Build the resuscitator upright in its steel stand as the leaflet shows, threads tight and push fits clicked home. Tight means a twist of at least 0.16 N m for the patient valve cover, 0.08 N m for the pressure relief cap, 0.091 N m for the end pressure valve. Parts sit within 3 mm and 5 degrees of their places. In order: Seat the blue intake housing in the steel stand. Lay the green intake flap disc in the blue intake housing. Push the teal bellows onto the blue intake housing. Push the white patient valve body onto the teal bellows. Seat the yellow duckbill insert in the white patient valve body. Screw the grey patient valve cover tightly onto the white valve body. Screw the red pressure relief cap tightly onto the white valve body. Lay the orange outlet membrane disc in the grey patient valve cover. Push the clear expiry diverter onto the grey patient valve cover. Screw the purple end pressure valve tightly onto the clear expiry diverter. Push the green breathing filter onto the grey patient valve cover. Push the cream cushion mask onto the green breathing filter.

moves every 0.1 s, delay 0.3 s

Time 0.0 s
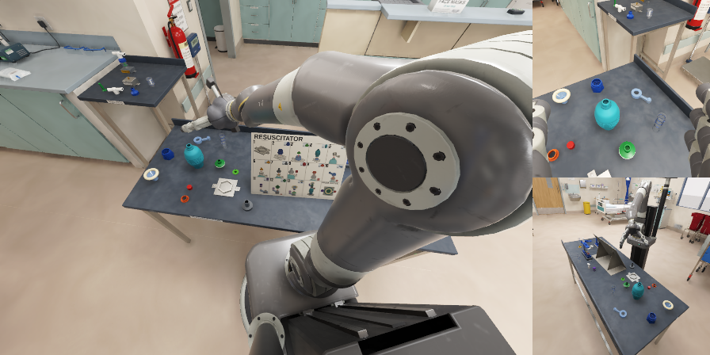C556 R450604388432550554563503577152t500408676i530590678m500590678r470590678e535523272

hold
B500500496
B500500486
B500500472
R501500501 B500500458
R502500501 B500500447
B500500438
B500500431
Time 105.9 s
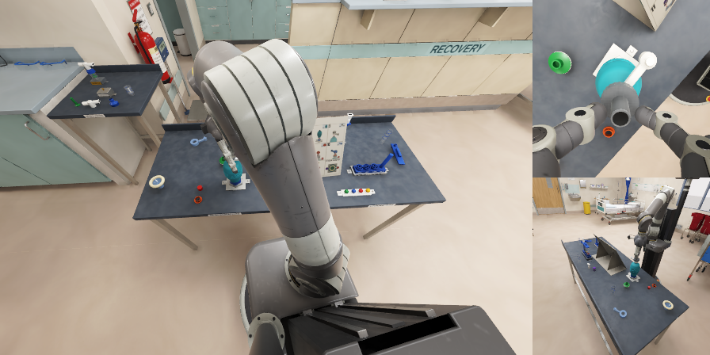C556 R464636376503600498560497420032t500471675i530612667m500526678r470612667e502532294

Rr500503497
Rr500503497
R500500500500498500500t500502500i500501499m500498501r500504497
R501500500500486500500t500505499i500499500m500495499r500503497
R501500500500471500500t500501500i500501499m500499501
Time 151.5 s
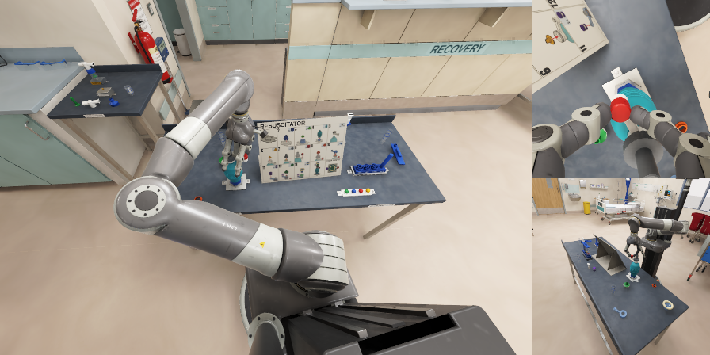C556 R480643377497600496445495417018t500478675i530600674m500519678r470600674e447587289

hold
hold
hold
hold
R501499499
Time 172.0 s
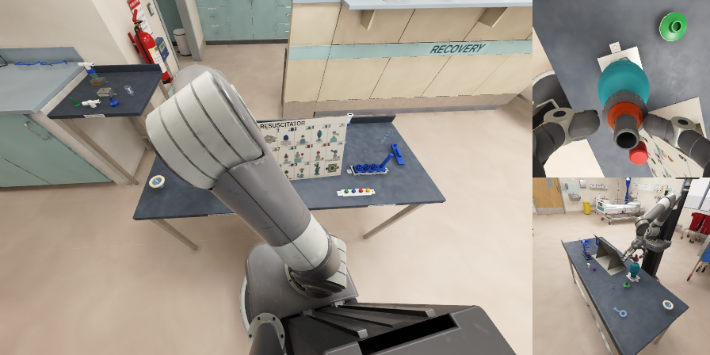C556 R465643377499600498527503596044t500466658i530621660m500533660r470621660e488537290

R499478500m500497500
R501483501i500503497
R501490501i500503497
R500496500i500503497
Ri500504497
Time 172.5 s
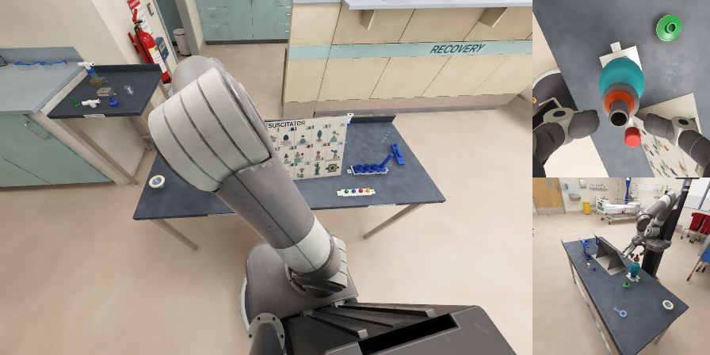C556 R465634377499600498528502596043t500466658i530618663m500532660r470624657e491535288

R500500500
hold
Rt500498502m500503502
Rt500487513i500502498m500515512
Rt500465520i500503497m500536519
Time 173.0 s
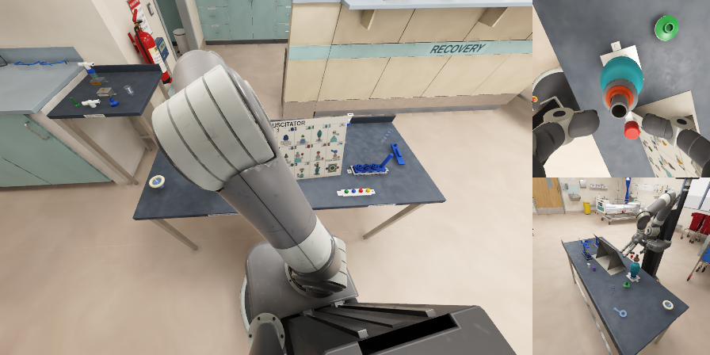C556 R465632377499600498527503596042t500466658i530619662m500531660r470624657e492535288

Rt500453516i500505496m500544515
Rt500457505i500505496m500536505
Ri500505496m500524499
Rt500487497
hold
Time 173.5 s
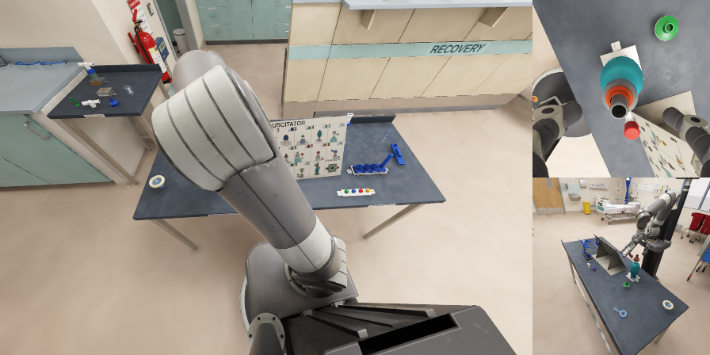C556 R465632377499600497527503596123t500427679i530622660m500573680r470624657e492535288

hold
B504500505
B515500519
B530501537
R498501501 B541502550
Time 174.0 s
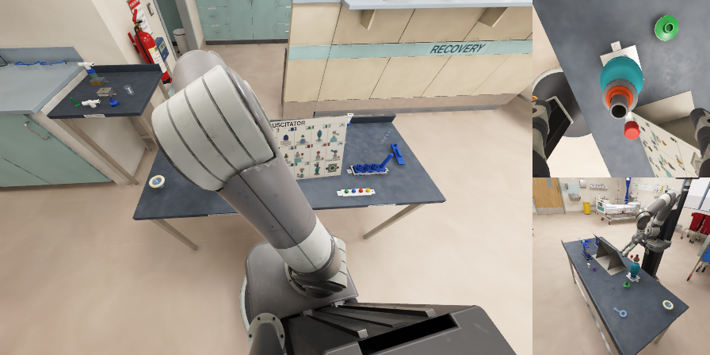C556 R465632377499600498527503596152t500408676i530625657m500590678r470624657e491535288

B543502553
B538502546
B527501532
B512500513
R502499500
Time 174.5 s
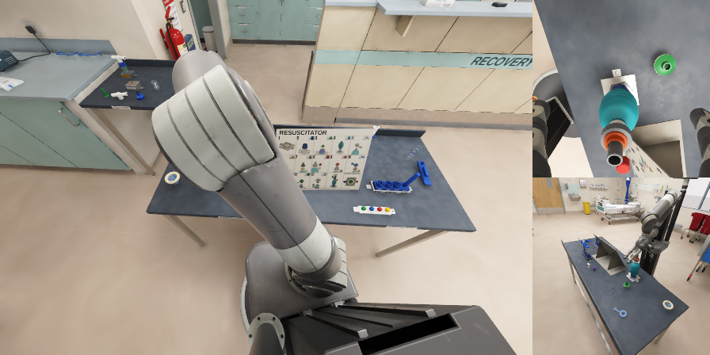C556 R465632377499600497527503596152t500407676i530625657m500590678r470624657e491535288

R502499499
hold
hold
hold
hold
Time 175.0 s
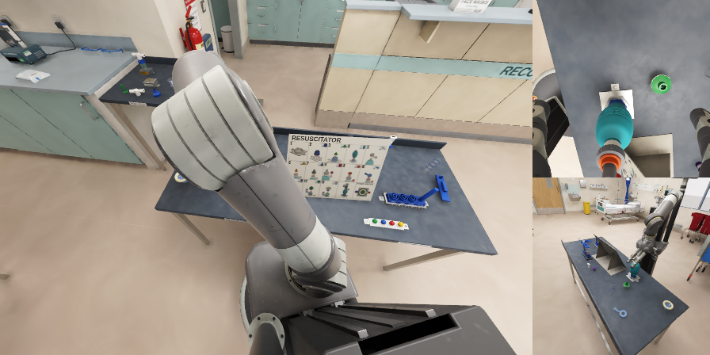C556 R465632377499600497527503596152t500407676i530625657m500590678r470624657e491535288

hold
R496502507t500504500m500496500
R492504515501501499500t500512500m500488500
R488508523503504491500t500512500
R484512526506507482500t500510499m500490499
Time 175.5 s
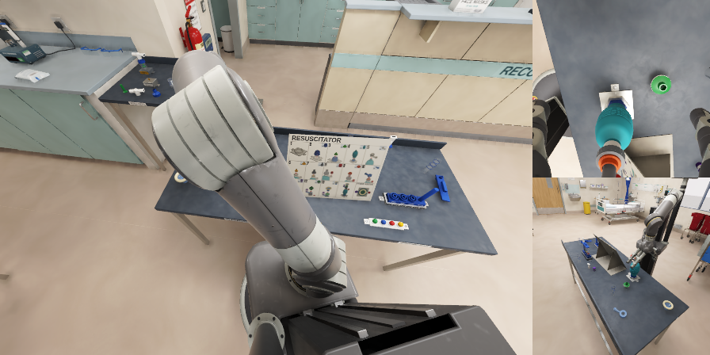C556 R464633378499600498527503596152t500408676i530625657m500589678r470624657e490536289

R480516529511514478500t500508499m500490499e453540512
R480519533516520478500t500507500m500489500e458543515
R482519534519523482500t500507500m500488500e460548515
R482520534522524486500t500507500m500488500e465549515
R483520533525525491500t500507500m500488500e470548513
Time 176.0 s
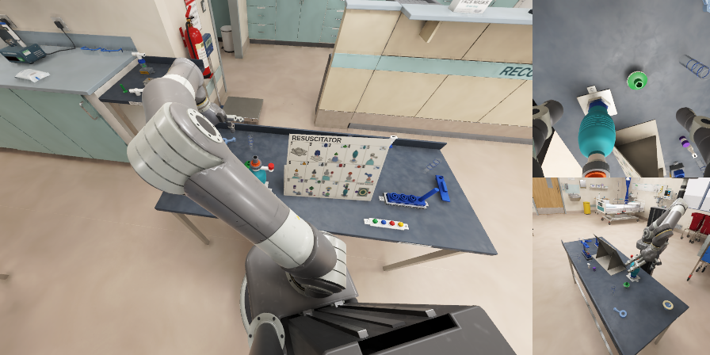C556 R456640393530595509544477587123t500424676i530625657m500570678r470624657e470554297

R485520533526525496500t500508500m500488500e474548511
R485520532526524501500t500508500m500488500
R485520532526524505500t500509500m500488500
R487520533525524510500t500509500m500495500
R487520533523524514500t500510500m500495500
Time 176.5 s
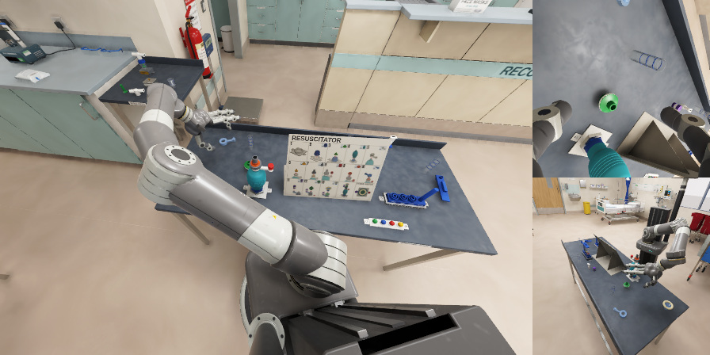C556 R447651412552581527571441538094t500434676i530625657m500552678r470624657e454582305

R488520533520525518500t500510500
R488520533516525521500t500509499
R490521534511524524500t500504500m500499500
R491521533507522527500t500507499i500497502m500485498r500497502
R492521530503518526500t500503500i500499500m500499500r500501500
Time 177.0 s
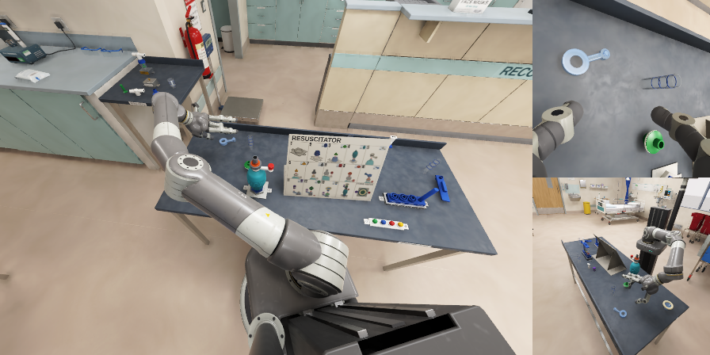C556 R440663430547582534588459477073t500447676i530625657m500544678r470624657e455600320

R493520525500513523500t500501500i500501499m500501500r500501499
R495519518500507514500t500503500m500507501
R496515511500502506500
R497508506
hold
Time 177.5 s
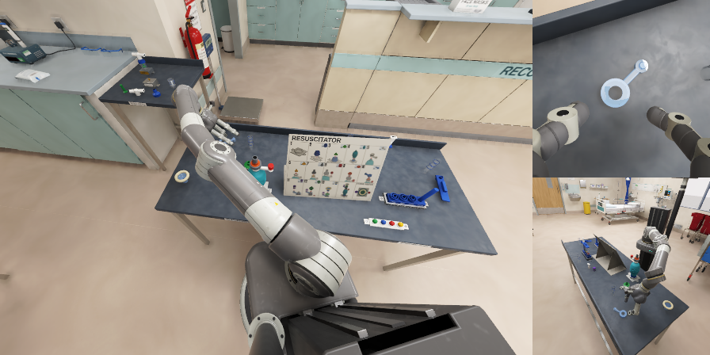C556 R435675443522594527585495448066t500452676i530625657m500541678r470624657e467607338

hold
hold
hold
hold
hold
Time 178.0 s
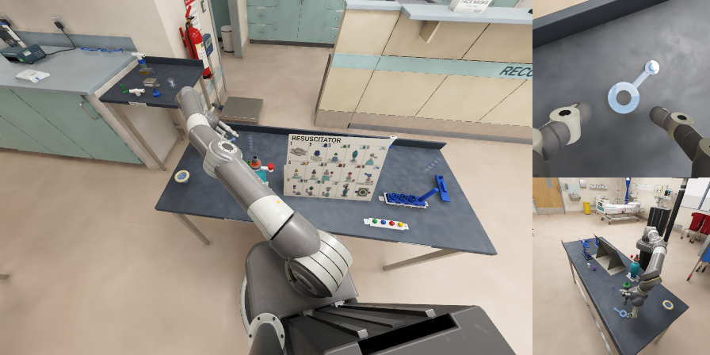C556 R435678445520594527585496448065t500454676i530625656m500543678r470624657e470609340

R500499501
hold
hold
hold
R503506500504500498500
R506514500507501496500
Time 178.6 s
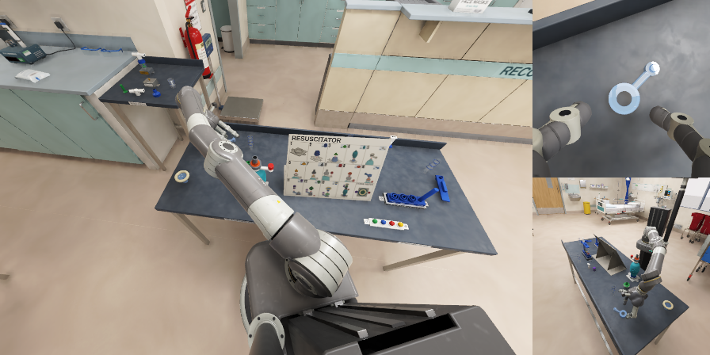C556 R435677445520594527585497448065t500454676i530625656m500543678r470624657e470610341

R506522500507501496500
R507527503505501497500t500504500m500496500
R505525504t500512500m500488500
R502518503t500512500m500488500
R501509502t500512500m500489500
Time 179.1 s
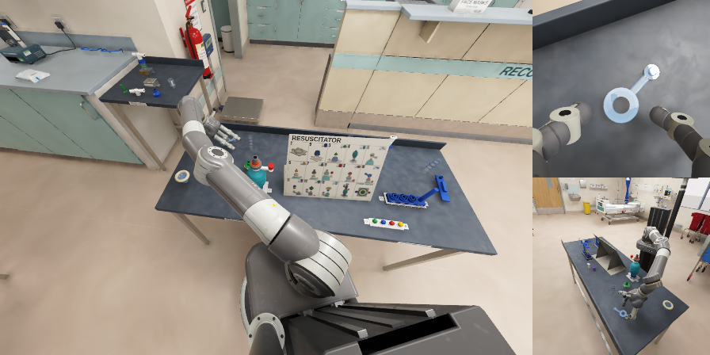C556 R437686446525590535585497447064t500455676i530625656m500542678r470624657e463611334

Rt500509498i500497502m500487496r500498502
Rt500520494i500493506m500469488r500495505
Rt500532487i500493506m500452476r500493506
Rt500534486i500492506m500450474r500492506
Rt500536485i500492506m500449473r500492506
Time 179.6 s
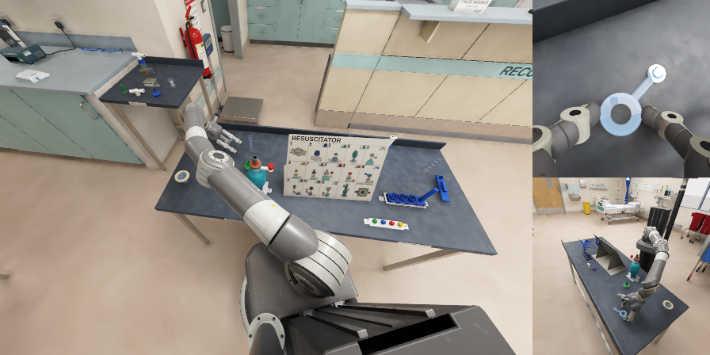C556 R438691447526590536585497447042t500466676i530623658m500531678r470624658e464614335

Rt500535486i500492506r500492506
Rt500534486i500492505r500492505
R501501499i500492505r500492505
Ri500492505m500449474r500492505
Ri500492505r500492505
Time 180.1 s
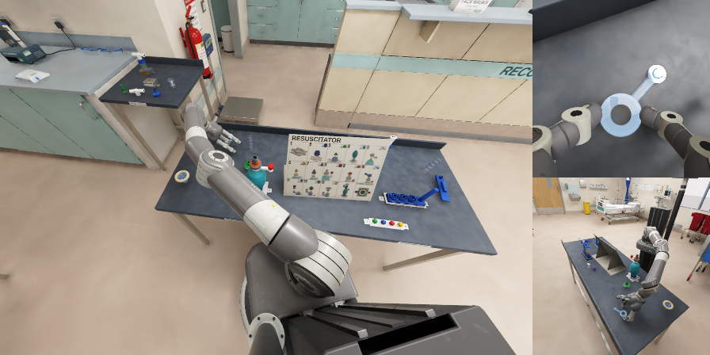C556 R438691447526590536585497447039t500467675i530610668m500530677r470610668e464614335

Ri500491504r500492504
hold
Ri500495502
R499497501r500494503
R499489502
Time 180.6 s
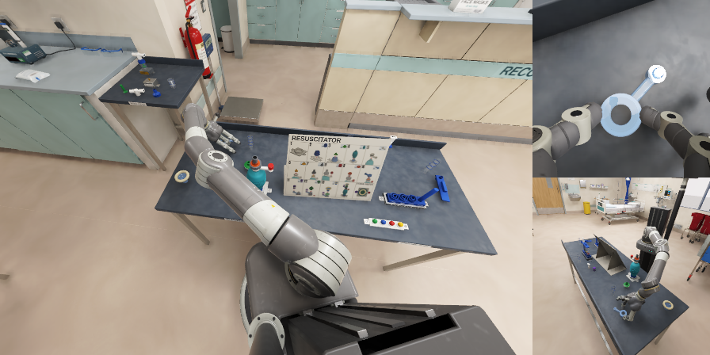C556 R438691446526590536585497447039t500467675i530597675m500530677r470601673e463614334

R501476501
R505465499
R509460493
R516461484
R520463477500499499500e485459463
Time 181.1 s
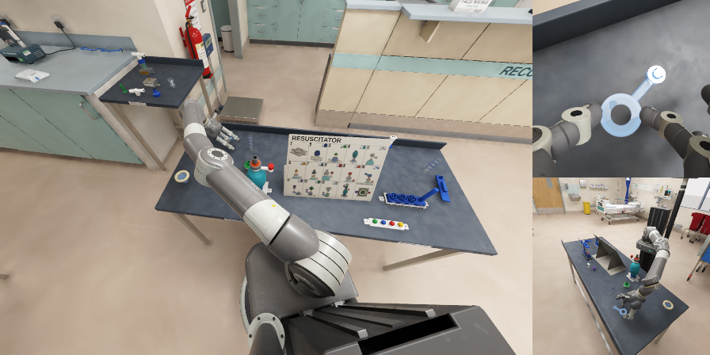C556 R439682446526590536585497447039t500467675i530595676m500530677r470595676e463608333

R522466473500495499500e488457460
R522470472500490500500e494452460
R521474473500481500500e503448462
R519477475500474499500e509451465
R518481478500472499500e515455472
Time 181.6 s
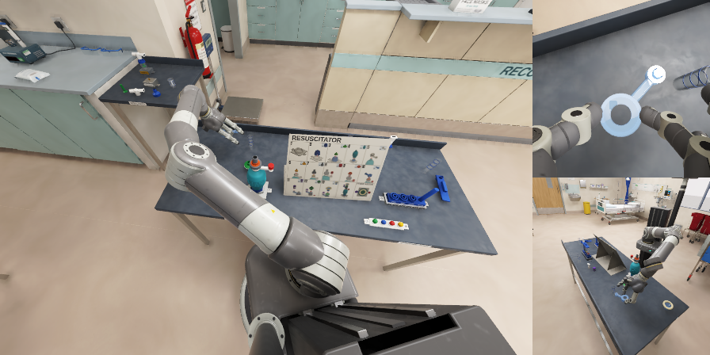C556 R449662435522590538589498454039t500467675i530595676m500530677r470595676e457583313

R517483480500471499500e527452482
R516484481499470500500e540448491
R516484482499469500500
R515485482500469500500
R514486482500467500500
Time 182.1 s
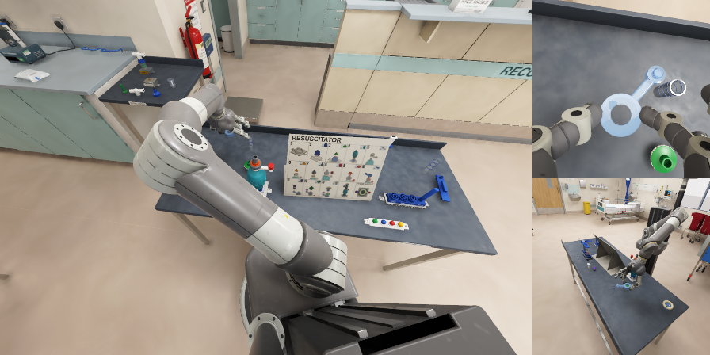C556 R458652423499590545600498507039t500467675i530595676m500530677r470595676e470555300

R515485482499465500500
R515484483499465501500
R514485483499465501500
R514486482499465500500
R515486482499464500500
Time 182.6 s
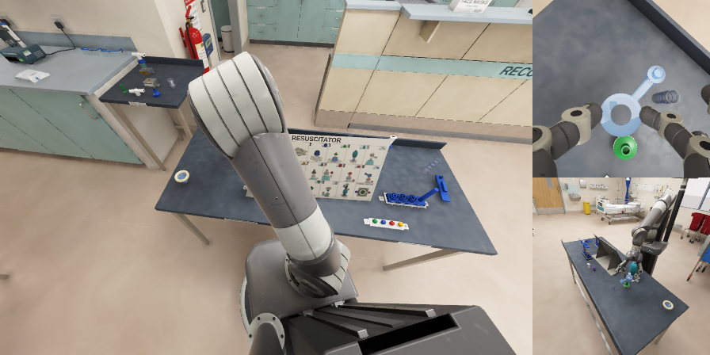C556 R466644413472589536576497565039t500467675i530595676m500530677r470595676e501535302

R515486481498463501500
R515486481498463501500
R516487479498463500500
R516486477498463500500
R517485475498464500500e506503509
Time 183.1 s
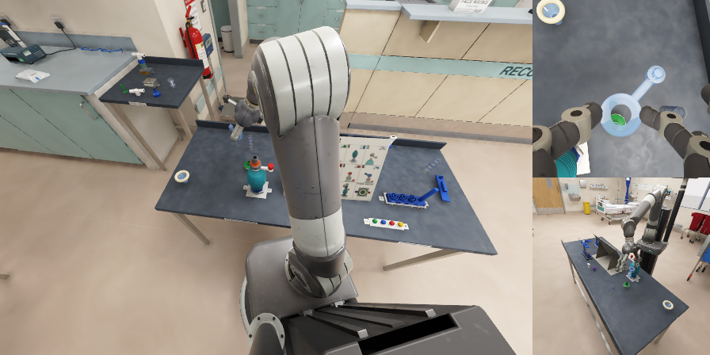C556 R473636401456589510516497599039t500467675i530595676m500530677r470595676e516532306

R519485472498466500500e505501504
R521485466498473500500
R522485462498482500500
R523488460498491499500
R522493461498497499500
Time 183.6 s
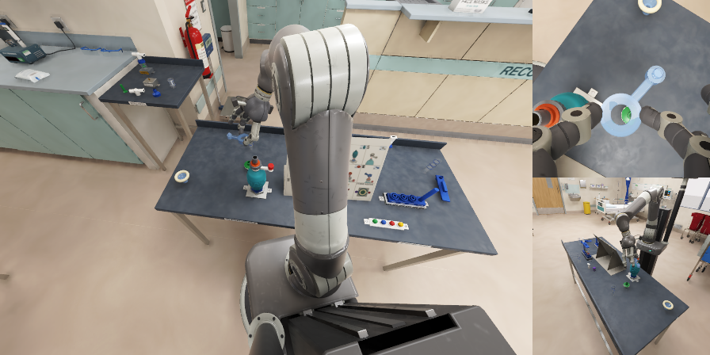C556 R482629388458589483458498591039t500467675i530595676m500530677r470595676e520532308

R517500468
R511505479
R505505490
R502502497
hold
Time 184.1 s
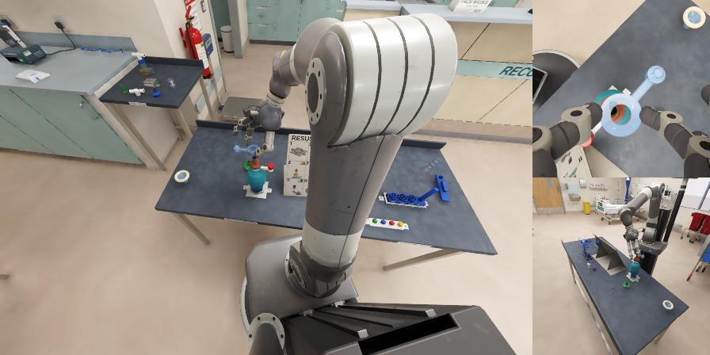C556 R493625367461589477447498585039t500467675i530595676m500530677r470595676e529525292

hold
R500504500499500502500
R500507500499499503500
R501509500
R501509500500500501500
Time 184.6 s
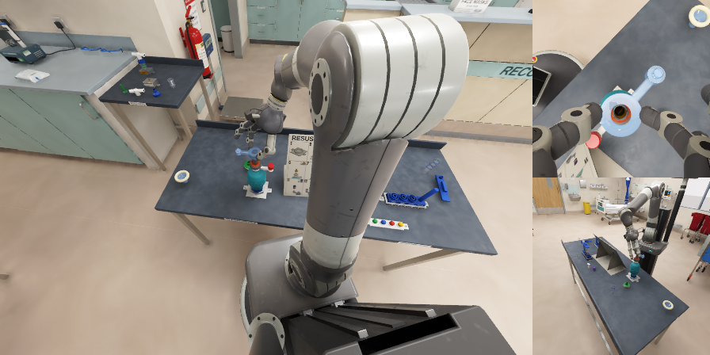C556 R493626366460589476447499585039t500467675i530595676m500530677r470595676e529525293

R500510499
R500512500
R500514500
R500515500
R500514500
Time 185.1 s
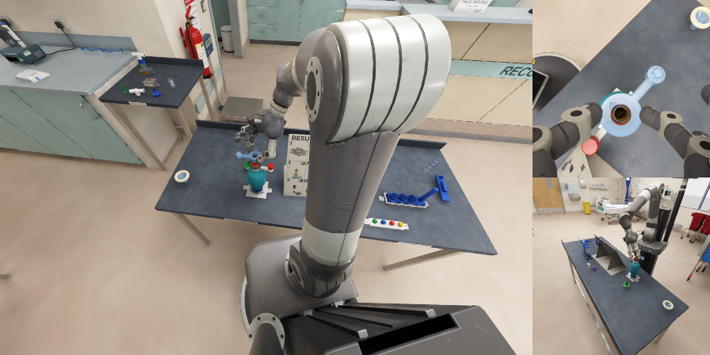C556 R494632366458588475447498585039t500467675i530595676m500530677r470595676e528526296

R500512500
R500506500
R500501500501500500500
hold
hold
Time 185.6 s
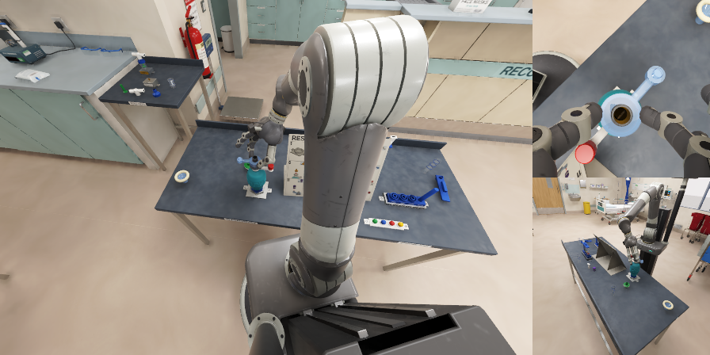C556 R493638366458587475447498585039t500467675i530595676m500530677r470595676e527527298

R500506500
R500511500
R500515500
R500518500
hold
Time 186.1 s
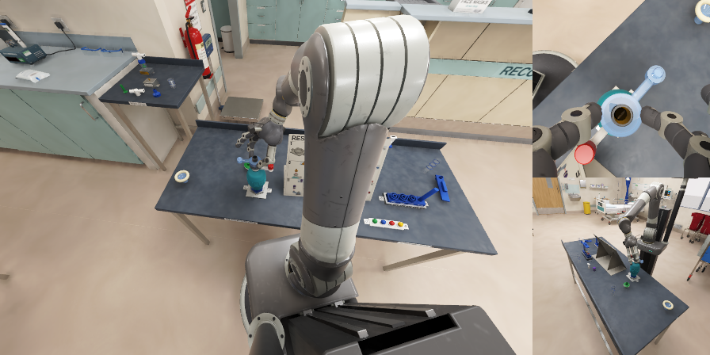C556 R493639367458588476447497585039t500468675i530595676m500530677r470595676e527527299

Rt500535486m500448473r500499500
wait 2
R500510500
R500506500
R500502499
R500500499
